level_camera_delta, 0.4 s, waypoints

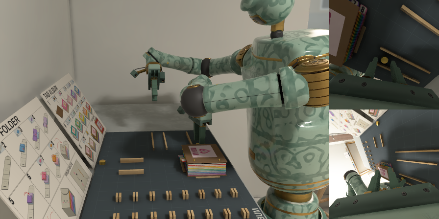R -39 288 1258, 5 64 -77, -5 77 63, 22. L 135 446 1188, 1 100 1, -33 -1 94, 36. Base. Camera 1266, 0 26 96, 100 0 0

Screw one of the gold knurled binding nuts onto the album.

R500500500 L499514501500499500500 B500500500
